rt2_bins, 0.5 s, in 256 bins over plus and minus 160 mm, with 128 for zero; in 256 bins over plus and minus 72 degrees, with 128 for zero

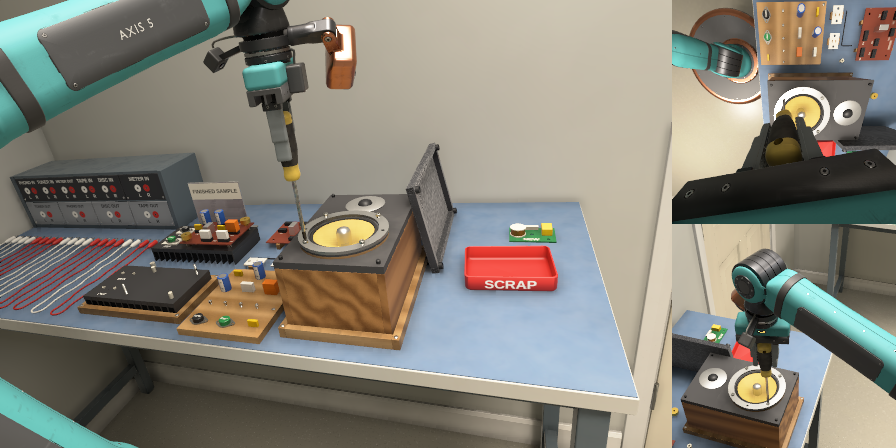R 348 -106 310, 0 0 -100, 98 22 0, 32. Camera -232 -413 476, 84 36 -42, 33 -93 -15

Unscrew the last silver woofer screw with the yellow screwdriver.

0 128 128 128 128 128 25 203
